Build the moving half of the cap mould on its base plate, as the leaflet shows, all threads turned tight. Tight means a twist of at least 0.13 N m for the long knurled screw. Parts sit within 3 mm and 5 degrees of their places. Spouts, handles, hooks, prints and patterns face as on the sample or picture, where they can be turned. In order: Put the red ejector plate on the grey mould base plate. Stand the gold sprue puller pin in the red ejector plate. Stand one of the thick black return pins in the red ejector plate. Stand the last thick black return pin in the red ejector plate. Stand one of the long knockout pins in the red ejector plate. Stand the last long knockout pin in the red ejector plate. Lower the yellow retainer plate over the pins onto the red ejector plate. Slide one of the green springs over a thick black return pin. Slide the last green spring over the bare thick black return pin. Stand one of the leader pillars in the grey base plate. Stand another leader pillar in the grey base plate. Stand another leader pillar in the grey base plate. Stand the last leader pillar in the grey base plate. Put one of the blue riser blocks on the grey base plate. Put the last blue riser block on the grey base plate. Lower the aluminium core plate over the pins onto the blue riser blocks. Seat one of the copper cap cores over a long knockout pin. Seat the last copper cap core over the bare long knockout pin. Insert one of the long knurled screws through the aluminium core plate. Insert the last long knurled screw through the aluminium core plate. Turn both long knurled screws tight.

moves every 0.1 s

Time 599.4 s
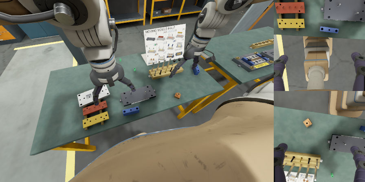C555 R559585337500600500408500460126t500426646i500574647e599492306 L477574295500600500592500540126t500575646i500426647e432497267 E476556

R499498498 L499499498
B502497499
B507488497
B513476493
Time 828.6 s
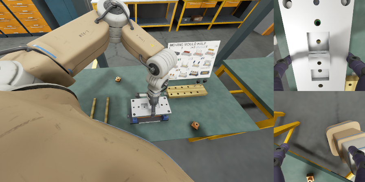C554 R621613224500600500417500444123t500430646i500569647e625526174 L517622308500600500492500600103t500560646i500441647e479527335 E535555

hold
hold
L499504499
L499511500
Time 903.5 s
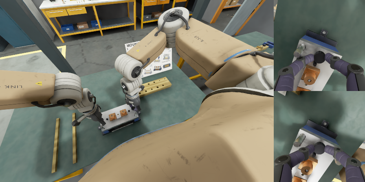C554 R493627308500600499571500430017t500483645i500517645e530532336 L448627290499600500429499570019t500518646i500483646e416521264 E468555

Rt500521490 L501498499
Lt500489496i500514495
Rt500516493i500474488 Lt500492497i500511496
R499498498500498500500t500506498i500491497 Lt500497499i500504499
R499498498500496500500t500499500i500501500 L501498499500497499500t500501500i500499500
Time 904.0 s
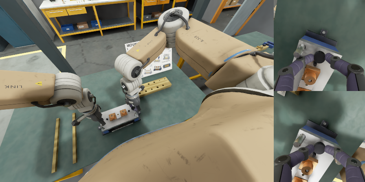C554 R493627308500600499572499430019t500482645i500518646e530532336 L448627290499600500429499570020t500519646i500482647e416521264 E468555

R499498498500495500500t500497500i500503500 L501498499500495500500t500503500i500497500
R499498498500492500500 L501498499500491500500t500504500i500496500
R500499498500476501500 L501499499501476500500
R500499499500459501500 L499499498501460500500i500497500
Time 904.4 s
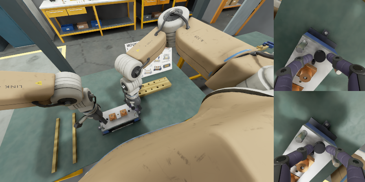C554 R493627308500600499588500452024t500480645i500520646e530532336 L448627290499600501412499548028t500523646i500479647e415522264 E468555

R500498499500453500500e497493498 L499499498500453499500
R500498499501451500500t500499500i500501500 L500499498500451499500
R500499499500451500500 L500499498500451500500
R500499499500450500500t500498501i500502501 L500499499500450500500
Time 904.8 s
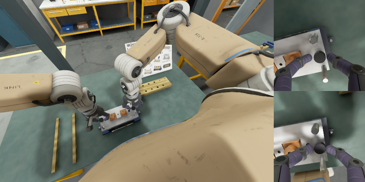C554 R493627308500600499597500524025t500479645i500521646e529529335 L448627290499600500403499476030t500523646i500477647e412528263 E468555

R500498499500452500500e498492499 L500499499500451500500
R500498498500451501500t500498501 L500499498500451500500
R500499498500451500500 L500499498500451500500e497508500
R500499499500450500500i500501500 L500499499500450500500
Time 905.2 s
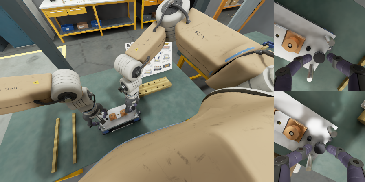C554 R493627308501600500556500583029t500477646i500522646e527526334 L448627290499600500445500417030t500523646i500477647e410532263 E468555

R500499499500450500500 L500499499500450500500e500501500
R500498499500453500500 L500499499501454500500
R501498499500471500500 L500498498501472500500
L500499498500490500500
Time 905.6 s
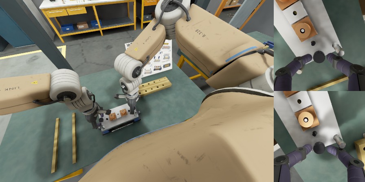C554 R493626308501600500505500600030t500477646i500523646e526524334 L448626290500600500495500400030t500523646i500477647e409533263 E468555

R500499499500499500500 L500499499
hold
hold
R500499498500502500500t500505500i500495500 L500499498500502500500t500494500i500505500
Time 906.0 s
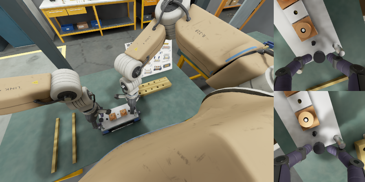C554 R493627308501600499505500600029t500477646i500523646e526524334 L448627290500600500495500400029t500523646i500477647e409534263 E468555

R500498498500503500500 L500499498500503500500
R500498499500504500500t500505500 L500498499500504500500i500505500
R500499499500508500500t500501500i500499500 L500498499500507500500t500496498i500507498
R500499499500523500500t500509496i500487495e501501501 L500499499500523500500t500488495i500518493
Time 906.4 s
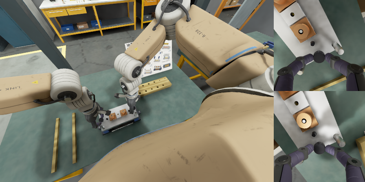C554 R493627308501600499517501599022t500481646i500519647e526524334 L448627290500600500484500401021t500518646i500481647e409533263 E468555

R500499499501540500500t500517493i500476489 L501499499500540500500t500483492i500524489
R500499499501548500500t500520491i500472486 L501498499500548500500t500485494i500521491
R501498499500549500500t500518492i500474488 L500498498500550500500e504488501
R501498498500549500500t500519492i500473488 L500498499500549500500
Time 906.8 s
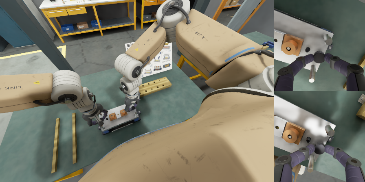C554 R493627308500600499577500564018t500483645i500517646e528526335 L448627290499600500423499436019t500517646i500483646e411529263 E468555

R500498498501549500500t500518492 L501498499500548500500i500520492
R500498498500550500500i500474488e501504501 L501498498500550500500t500486495i500519492e507487501
R500498498500549500500t500517493i500474488 L501498498500549500500
R500498498500550500500t500516493i500475489 L501498499500550500500
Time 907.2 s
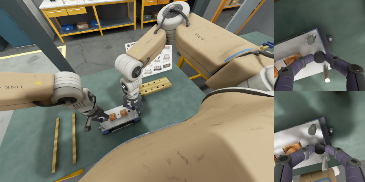C554 R493627308500600499600500494018t500483645i500518646e529529335 L448627290499600500400499505019t500518646i500483646e414524264 E468555

R500498498500550500500i500476489 L501498499500550500500t500487495i500518493
R500498498500549500500t500515494i500476490 L501498498500549500500i500517493
R500498498500546500500 L501498498500547500500e502496500
R499498498500528500500 L501498498500529500500t500487495i500516494
